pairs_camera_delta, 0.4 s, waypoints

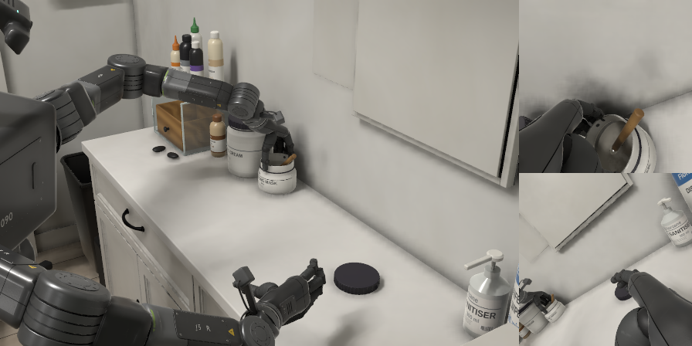R 31 187 1214, -23 -23 95, 96 -21 19, 96, tips 15 -27 114, 21 121 115, 4 121 116, -13 122 112, -28 116 93. L 45 -32 1760, 1 90 43, -68 32 -66, 80, tips 15 -3 125, 21 -99 125, 4 -98 125, -13 -93 122, -27 -94 108. Camera 811, -1 -90 -43

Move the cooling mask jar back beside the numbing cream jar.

R: position x=+0 y=+0 z=-1 rotation rx=+0.2 ry=+0.4 rz=-0.7 grip=-1 thumb thumb_x=+0 thumb_y=-1 thumb_z=+0 index index_x=+0 index_y=-1 index_z=+0 middle middle_x=+0 middle_y=+0 middle_z=+0 ring ring_x=+0 ring_y=+0 ring_z=+0 little little_x=+0 little_y=+2 little_z=-1 | L: position x=+0 y=+2 z=+1 rotation rx=+0.1 ry=-0.2 rz=-0.1 grip=+1 thumb thumb_x=+0 thumb_y=+1 thumb_z=+0 index index_x=+0 index_y=-1 index_z=+0 middle middle_x=+0 middle_y=-1 middle_z=+0 ring ring_x=+0 ring_y=-1 ring_z=+0 little little_x=+0 little_y=+0 little_z=+0
